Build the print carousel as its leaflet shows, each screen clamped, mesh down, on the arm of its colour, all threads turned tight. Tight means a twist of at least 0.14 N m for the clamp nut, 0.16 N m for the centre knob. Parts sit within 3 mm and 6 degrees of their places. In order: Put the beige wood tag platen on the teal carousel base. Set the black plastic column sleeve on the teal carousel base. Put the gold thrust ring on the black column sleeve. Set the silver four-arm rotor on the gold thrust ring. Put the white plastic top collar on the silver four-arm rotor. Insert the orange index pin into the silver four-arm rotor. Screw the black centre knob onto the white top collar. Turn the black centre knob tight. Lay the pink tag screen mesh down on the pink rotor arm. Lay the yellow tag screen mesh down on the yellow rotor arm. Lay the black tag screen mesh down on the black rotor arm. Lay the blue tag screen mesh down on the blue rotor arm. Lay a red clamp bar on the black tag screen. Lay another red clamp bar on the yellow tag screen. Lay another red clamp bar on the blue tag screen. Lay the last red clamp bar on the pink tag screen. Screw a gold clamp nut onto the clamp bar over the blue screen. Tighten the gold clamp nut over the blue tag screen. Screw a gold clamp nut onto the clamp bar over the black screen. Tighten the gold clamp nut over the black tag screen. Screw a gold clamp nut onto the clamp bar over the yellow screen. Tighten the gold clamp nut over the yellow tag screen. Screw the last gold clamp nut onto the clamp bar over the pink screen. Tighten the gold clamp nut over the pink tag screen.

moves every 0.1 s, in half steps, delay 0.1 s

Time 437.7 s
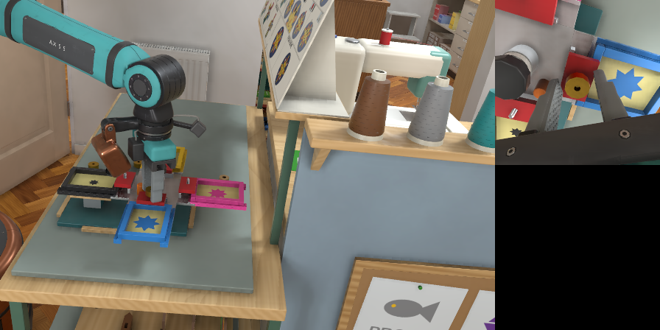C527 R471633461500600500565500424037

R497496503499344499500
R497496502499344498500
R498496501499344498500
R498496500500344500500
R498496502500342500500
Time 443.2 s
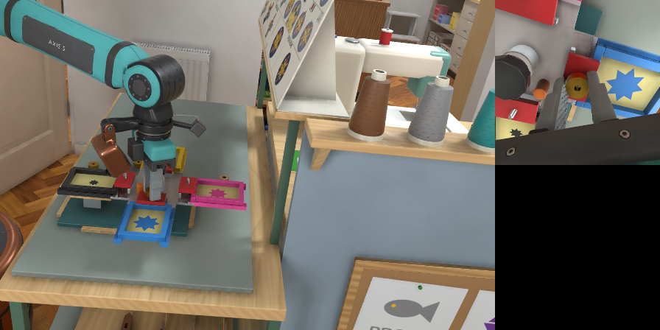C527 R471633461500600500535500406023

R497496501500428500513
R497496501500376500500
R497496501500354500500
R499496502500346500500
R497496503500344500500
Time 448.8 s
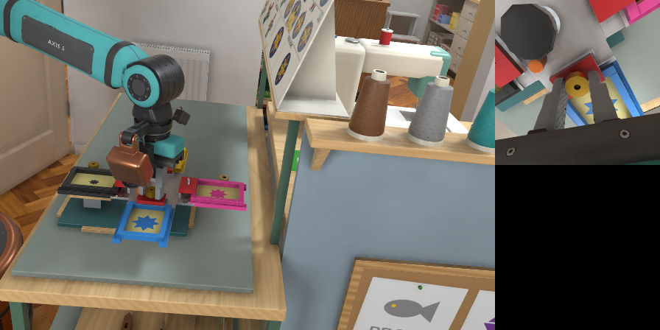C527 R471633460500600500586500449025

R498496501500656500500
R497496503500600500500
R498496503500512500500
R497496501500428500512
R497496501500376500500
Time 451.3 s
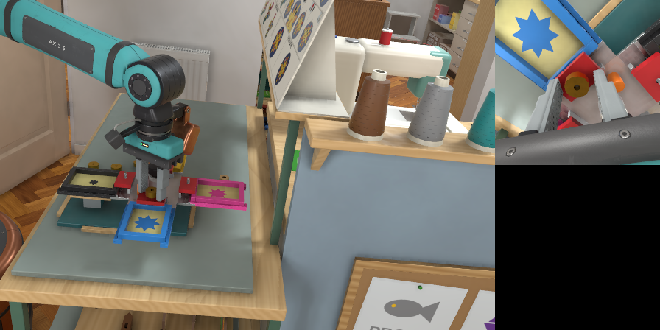C527 R471633461500600500405501533037

R499496502500344502500
R498496502500344502500
R498498502500356500500
R499496502500396500500
hold
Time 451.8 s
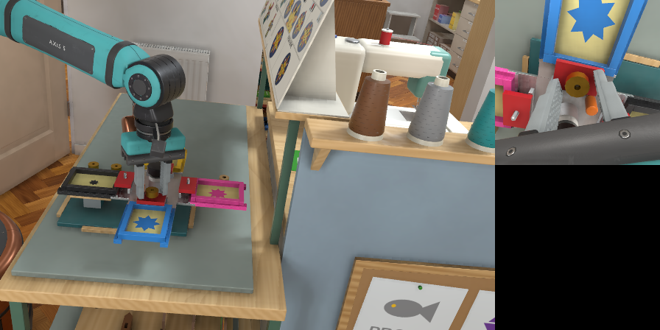C527 R471633461500600500421500439037

R499496501
hold
hold
hold
R499498501500500500463
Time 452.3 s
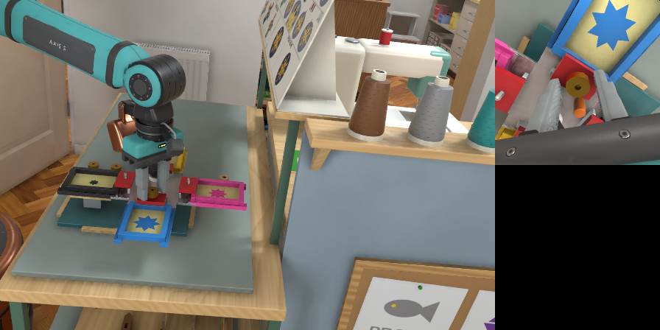C527 R471633461500600500433500426037

hold
hold
hold
R497496503500514500500
R497496503500554500500
R497496503500596500500
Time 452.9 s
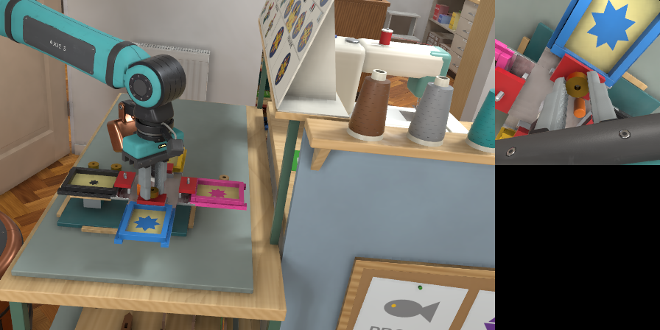C527 R471633461500600500431500428023

R496496501500630500500
R497496500500646500500
R497496501500650500500
R498496501500652500500
R498496502500652500500
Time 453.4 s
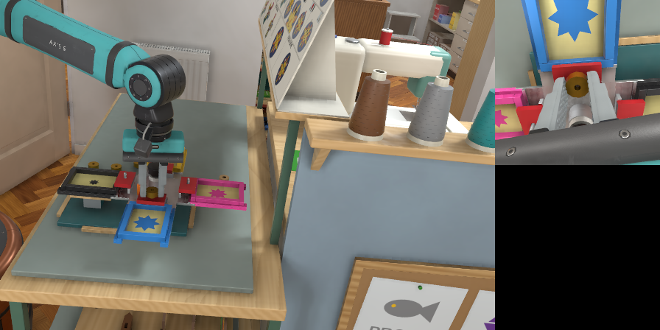C527 R471633461500600500400500502023

R498496502500654500500
R498496501500654500500
R498496501500654500500
R499496501500654500500
R499496502499654502500
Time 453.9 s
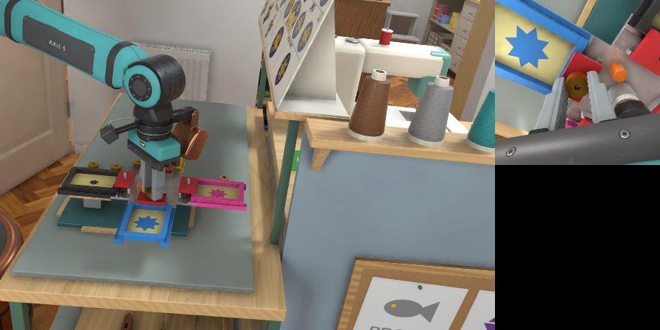C527 R471633461500600500448500585023

R497496501498654499500
R498496501498654500500
R498496502498654500500
R496496503500654500500
R496496501500654500500
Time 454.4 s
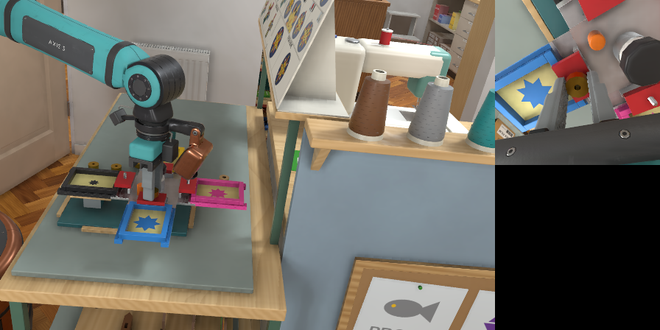C527 R471633461500600500544500590023

R497496502500654500500
R499496501500654500500
R499496502500654500500
R499496502500644500500
R498496502500620500500
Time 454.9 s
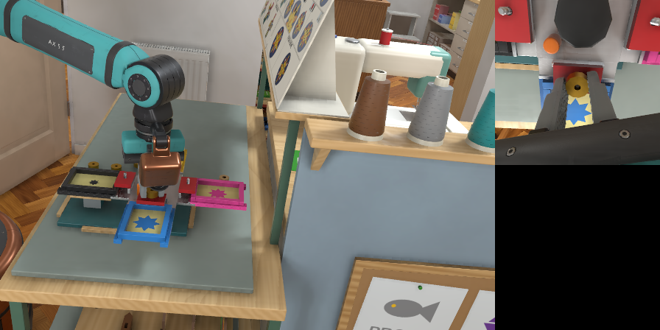C527 R471633461500600500599500511023

R498496502500592500500
R498496502500572500500
R498496501500562500500
R498496501500560500500
R498496501500558500500
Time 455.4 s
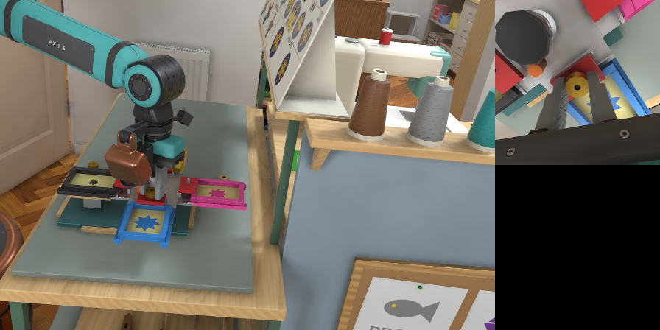C527 R471633461500600500589500455023

R498496501500558500500
R498496501500554500500
R498496501500546500500
R499496501500534500500
R499496501500488500500
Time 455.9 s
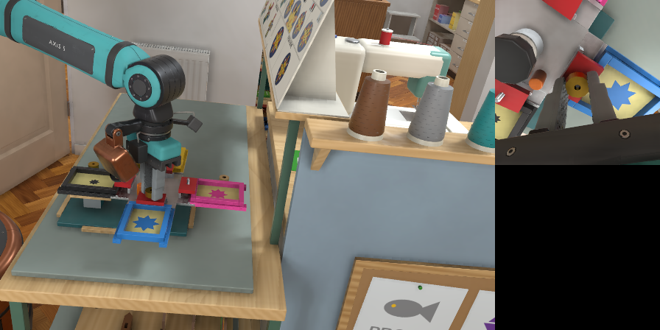C527 R471633461500600500569500427023

hold
hold
hold
hold
hold
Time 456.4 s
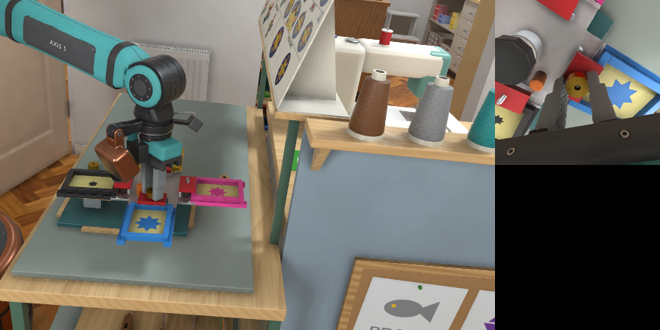C527 R471633461500600500573500432023

R496496501500496500512
hold
R496498501500498500500
hold
hold
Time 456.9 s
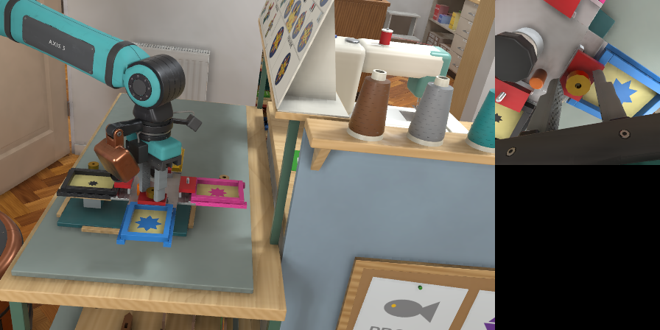C527 R471633460500600500574500433035

R499496501
hold
hold
R499472501
R496448504500496500500
R485430516500480500500
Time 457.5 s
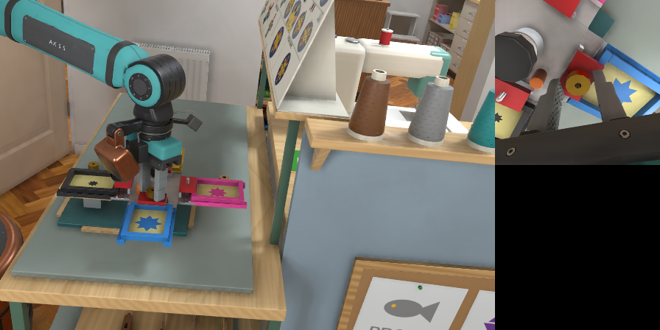C527 R471631460500600500574500433035

R470428535500456500500
R449448563500420500500
R429468588500388500508
R416488606500366500500
R408502613500354500500
